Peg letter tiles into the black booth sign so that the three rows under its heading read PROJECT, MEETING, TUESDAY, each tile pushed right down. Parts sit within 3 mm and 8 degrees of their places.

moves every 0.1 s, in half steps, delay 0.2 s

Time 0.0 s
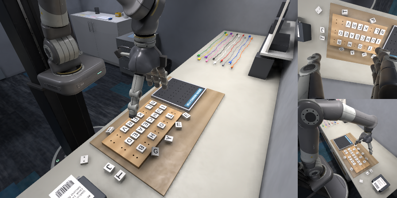C537 R496582365500600500545500590152t500408676i530590678m500590678r470590678e422474418

hold
Ri500503499r500503499
Ri500513494r500513494
Ri500520490r500520490
Ri500527483r500527483
Ri500521485r500521485
Ri500513490r500513490
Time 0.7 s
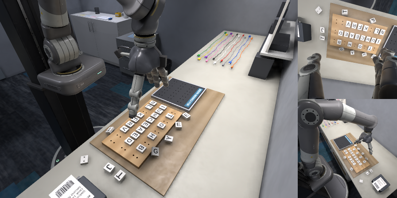C537 R496582365500600500545500590152t500408676i530606671m500590678r470606671e422474418

Ri500507494r500507494
hold
Ri500501499r500501499
hold
hold
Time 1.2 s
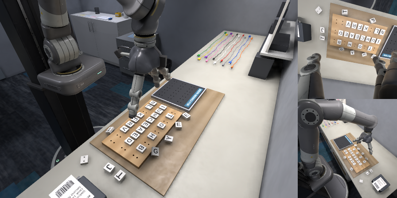C537 R496582365500600500545500590152t500407676i530624657m500590678r470624657e422474418

Re503494499
Re503488497
R500502500e504486495
Re506486496
Re507482494
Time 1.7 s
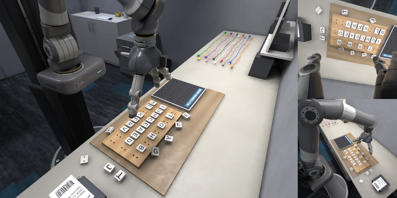C537 R496582365500600500545500590152t500407676i530625657m500590678r470625657e422472418

Re507478494
Re509478493
Re509476493
Re510472491
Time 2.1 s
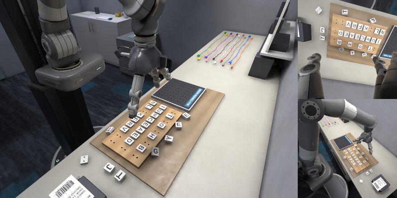C537 R496582365500600500545500590152t500407676i530625657m500590678r470625657e424469416

Re513470490
Re513470490
Re513470488
Re515468489
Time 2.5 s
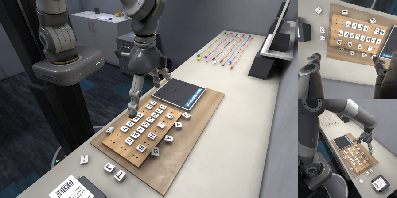C537 R496582365500600500545500590152t500407676i530625657m500590678r470625657e426463414

Re516468487
Re516468487
Re516470487
Re516470487
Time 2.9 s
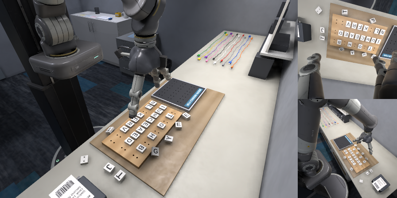C537 R496582365500600500545500590152t500407676i530625657m500590678r470625657e430456412

Re517470485
Re517470485
Re519472486
Re519472486
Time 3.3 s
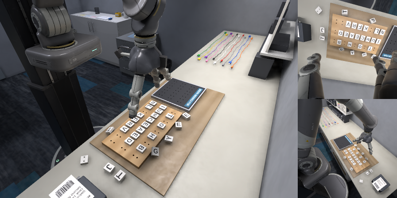C537 R496582365500600500545500589152t500407676i530625657m500590678r470625657e434449408

Re519472486
Re519474486
Re519476486
Re517476485
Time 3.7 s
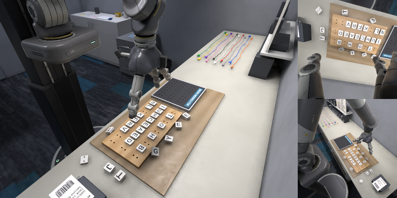C537 R496582365500600500545500589152t500407676i530625657m500590678r470625657e438443405

Re517476485
Re519476486
Re519478486
Re519478486
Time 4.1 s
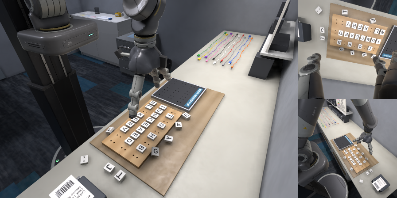C537 R496582365500600500545500590152t500407676i530625657m500590678r470625657e442438402

Re519478486
Re516482487
R500498500e513486490
Re509488493
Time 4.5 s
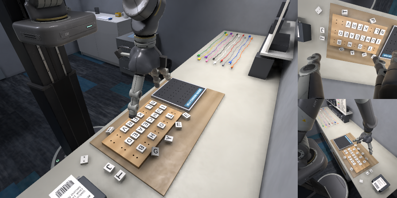C537 R496582365500600500545500589152t500407676i530625657m500590678r470625657e447434398

Re507490494
Re506492496
hold
Re503494497
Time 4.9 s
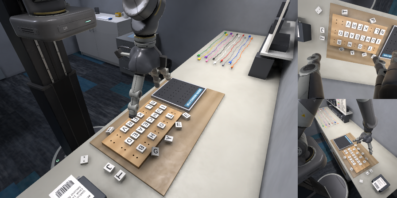C537 R496582365500600500545500589152t500407676i530625657m500590678r470625657e449431396

hold
hold
hold
hold
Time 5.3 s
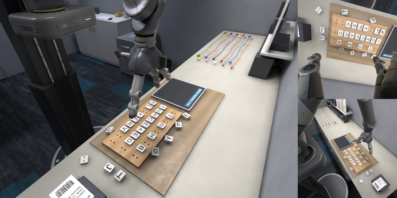C537 R496582365500600500545500589152t500407676i530625657m500590678r470625657e450430396

R488506504499512497500t500504500m500496500
R477512508500524496500t500512500m500488500
R477514510500530496500t500511500m500489500
R478512506498532495500t500510499m500490499
R480512507498534495500t500508499m500490499
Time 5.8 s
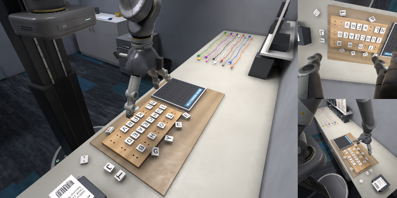C537 R493583366502600500553499585148t500413677i530625657m500584679r470625657e450430396

R480512507498534495500t500507500m500489500
R480512507500532494500t500507500m500488500
R480512507500532494500t500507500m500488500
R481514505500534494500t500507500m500488500
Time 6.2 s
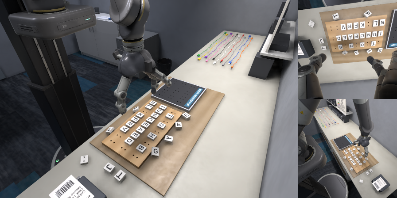C537 R489586367505600497573498569122t500424676i530625657m500570678r470625657e450429397

R483512506500534494500t500508499m500488500
R482512508500532494500t500508499m500488500
R482512508500532494500t500509500m500488500
R483512506501532492500t500509500m500488500
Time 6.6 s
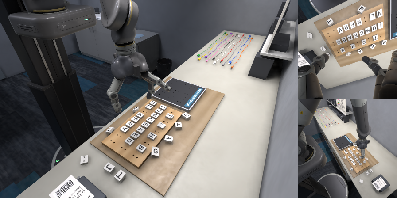C537 R485589368509599496588494547099t500432676i530625657m500555678r470625657e449429396

R481514505503532493500t500510500m500488500
R481514505503532493500t500510500m500488500
R482512508503534493500t500510500m500489500
R484512508503532493500t500512500m500495500
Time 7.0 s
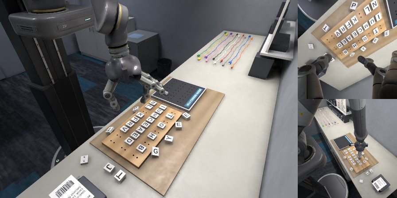C537 R481592370513599494596488524074t500443676i530625657m500540678r470625657e447430393

R483512506503532493500t500512500m500496500
R481512503504532491500t500512500
R483512506504532491500t500512500
R483514506504532491500t500503499m500495499
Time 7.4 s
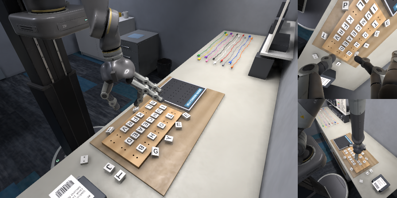C537 R477595371517598492598483498052t500455676i530625657m500531678r470625657e443431387

R482514508504532491500t500510498i500495504m500483495r500495504e462518450
R483514506506532491500t500502500i500499500m500499500r500499500e458522448
R483514506506532491500t500509498i500497502m500494498r500497502e458524448
R483514506506532491500t500501501i500503498m500510503r500503498
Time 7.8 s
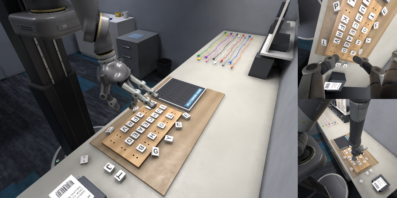C537 R473598372521597490593477473035t500465675i530624658m500523677r470624658e436434377

R483514506506532490500
R483514506506532490500
R483514506506532490500m500503500
R483516506506532490500
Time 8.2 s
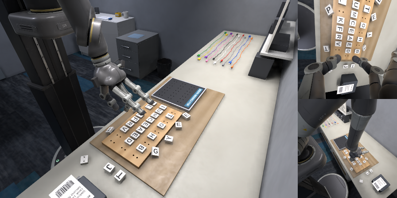C537 R470601374525596488582473450034t500469675i530625657m500527678r470625657e427440367

R483516506506532490500
R483516506508530490500
R483516506508530490500
R483516506508532490500e438550462
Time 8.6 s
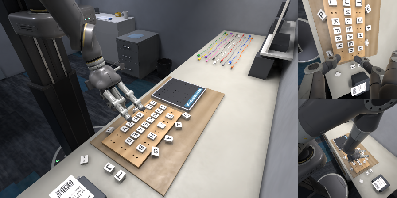C537 R466604375529595486564470429038t500468676i530625657m500529678r470625657e417448357

R483516506509532489500e433554464
R483516504509532489500e437554470
R486518503509530489500
R487520501509530489500
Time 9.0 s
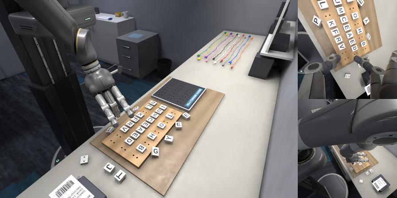C537 R462608376532593485543472414038t500468676i530625657m500530678r470625657e405458349

R487520501509530489500
R486520503509530489500
R483520504509532489500
R483522504511532489500
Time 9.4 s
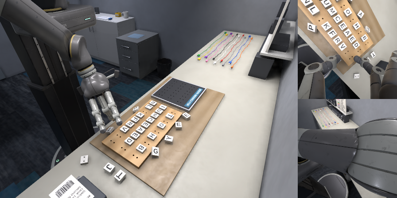C537 R459612376536592484519476405038t500468676i530625657m500530678r470625657e391471344

R483522506511530489500e424566501
R479522509512530487500
R477522510512530487500
R476524512512530487500
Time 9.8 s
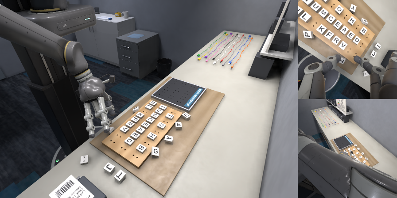C537 R455617377540590482494483402038t500468676i530625657m500530678r470625657e376485343

R478528512511528489500
R481536510511526489500
R484538507508522490500
R491524505505512493500
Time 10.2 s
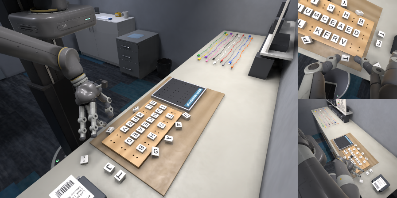C537 R450622379543588480470493405038t500468676i530625657m500530678r470625657e359499348

hold
hold
hold
R501518498
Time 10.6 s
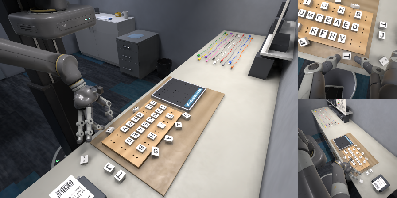C537 R448628380546586479460499408038t500468676i530625657m500530678r470625657e351508352

R501532498
R501524498
R500506500500502500500
R498500499e497504503
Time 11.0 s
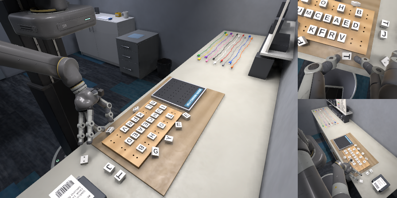C537 R448631380546587479461499408038t500468676i530625657m500530678r470625657e351511352

Re497502503
R500500500
hold
R502504501502500501500
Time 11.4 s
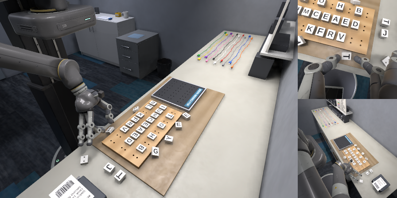C537 R448632380546587479460499408038t500468676i530625657m500530678r470625657e351512352

R502508501
R504510500502500501500
R504510500
R504510500502500501500
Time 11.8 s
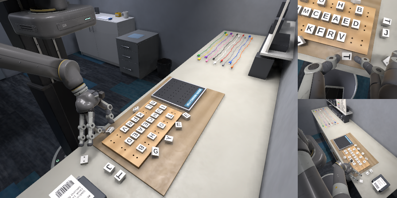C537 R449633380545587480460500408038t500468676i530625657m500530678r470625657e352513352

R504510500
R505510498
R505510498
R505508498
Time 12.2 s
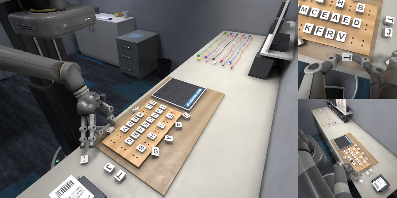C537 R449635380545587481460501409038t500468676i530625657m500530678r470625657e353514351

R503504499
hold
hold
Rt500505500m500495500
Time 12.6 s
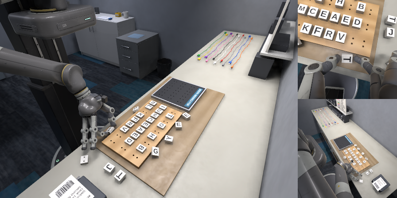C537 R450637379545587481460501408038t500468676i530625657m500530678r470625657e354515351

hold
Rt500505500m500495500
Rt500501500m500499500
Rt500503499i500499501m500495499r500499501
Rt500506498i500496504m500491497r500495504
R500498500t500507498i500491508m500489497r500491508
R500490500t500508498i500491507m500489497
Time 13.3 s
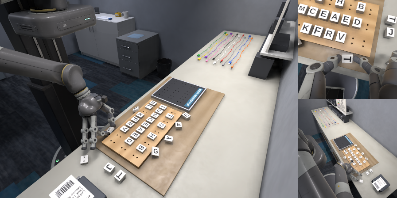C537 R450637379545587481460501409031t500472676i530624657m500526678r470624657e354515351

R501480503i500492506r500492506
R509466510499498502500i500492506r500492506e502484496
R524458525498494504500t500507498i500492505r500492505e523486486
R546460551494486509500i500492505r500493505
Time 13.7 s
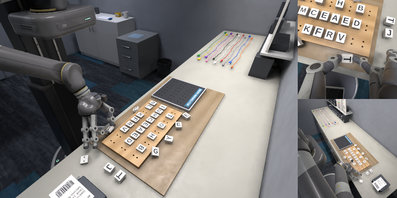C537 R450635380545587481460501408029t500473676i530614665m500525678r470615665e354514351

R567470575492478514500
R577478586491472518500i500494503r500496502e650538462
R578484588491468518500i500494503r500501499e649550479
R575488587492468519500i500495503r500501499e653544491
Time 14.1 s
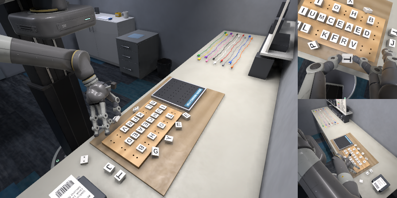C537 R460627390541589482469495405029t500473676i530606671m500525678r470607671e369514345

R574490584493468517500i500495502r500497501e662530506
R576492585493468517500e666514516
R577494586495466517500r500495502e663504530
R578496588495464517500i500498501r500495503e656500542
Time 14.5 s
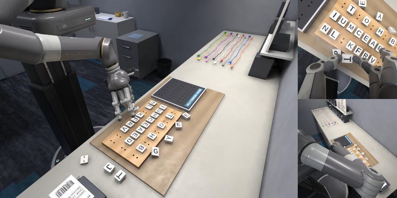C537 R476624409533593486495487401029t500473676i530599675m500525678r470605672e403523342

R580496591497464518500i500498501r500494503e646498555
R581496592498464516500e632496563
R581498592498462514500e617500569
R580500589500462515500e602504574
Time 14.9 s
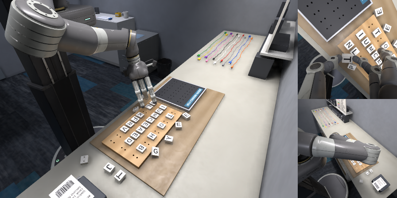C537 R493623428523597489523484404029t500473676i530595676m500525678r470598675e438523351

R578502588500464515500e591506578
R580504589501464513500e583510583
R580504591503464514500e573514586
R580506591504464512500e563520588
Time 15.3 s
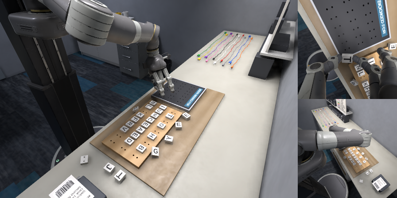C537 R511623449513599493551488415029t500473676i530595676m500525678r470596676e463523368

R580510589504466510500e557522594
R575514580505472509500e547524592
R566518572504478506500e535524588
R550520553503484503500e523522570
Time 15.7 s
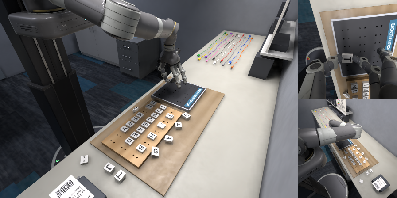C537 R529625469503600498573496432029t500473676i530595676m500525678r470596676e478527390

R532522533e512518546
R518516514
hold
hold
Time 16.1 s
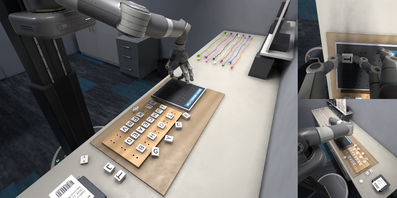C537 R540629482498600500581501442029t500473676i530595676m500525678r470596676e485531407

hold
R499500497501500498500
R497502501
R497506503
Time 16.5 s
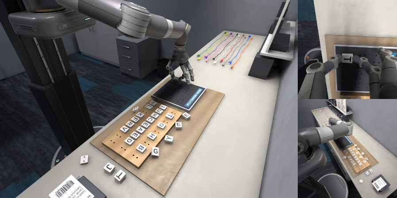C537 R541630483499600500581500441029t500473676i530595676m500525678r470596676e485532407

R498510504
R498510504
R499510502498500499500
R500510500
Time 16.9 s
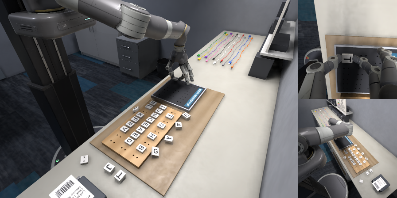C537 R540631483500600500581500441029t500473676i530595676m500525678r470596676e484533407

R500510500
R498510499
R498508499
R500504500
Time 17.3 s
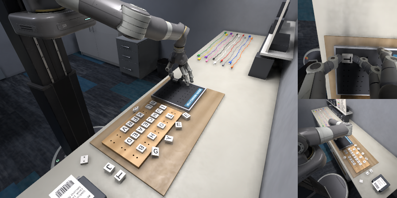C537 R540633484500600499581500441029t500473676i530595676m500525678r470596676e485533408

hold
hold
R500500500
hold
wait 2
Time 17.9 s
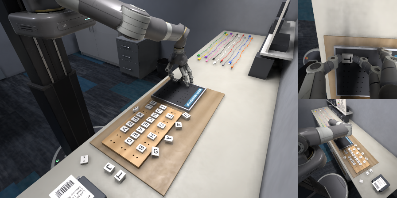C537 R540634483500600500581500441029t500473676i530595676m500525678r470596676e484534408

Rt500505498m500491497r500499500
Rt500502499m500497499
Rt500499500m500501500r500501500
Rt500498500m500502500r500501500
Rt500497500m500503500
Rt500497500
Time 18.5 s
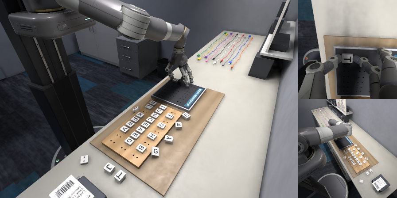C537 R540634484500600500581500441032t500472676i530595676m500527678r470596676e484534408

hold
Rt500498500
Rt500498500
R500492500
R499482497
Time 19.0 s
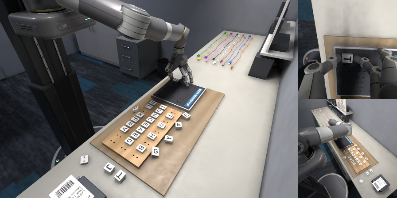C537 R540634483500600500581500441037t500469676i530595676m500529678r470596676e484534408

R488468487498504499500i500513493r500513493
R473458472497510497500t500501500i500519489r500517490
R448460447495520491500i500520488r500516490e479468424
R424470426493530486500i500517488r500515489e468468409
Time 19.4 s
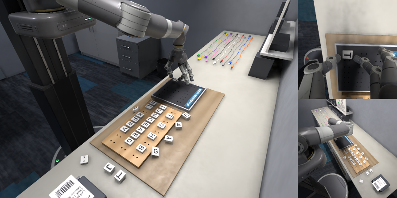C537 R538629482501600499580498439038t500468676i530602673m500529678r470603673e485531406

R412482414492538482500i500511491r500513490e461462406
R408490408490544481500i500507494e457468415
R406496408491544479500r500505496e453476425
R406500408492544477500e450478428
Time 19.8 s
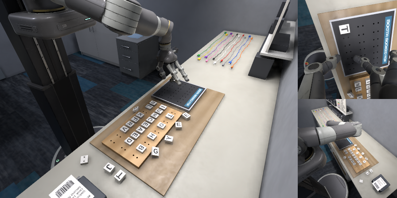C537 R522623465513599492561486422037t500469676i530622659m500529678r470621660e478523387

R407502406495544476500i500501499e444486432
R409506407495542474500e438498436
R409510407498540473500e428508438
R411514405498540473500e419518439
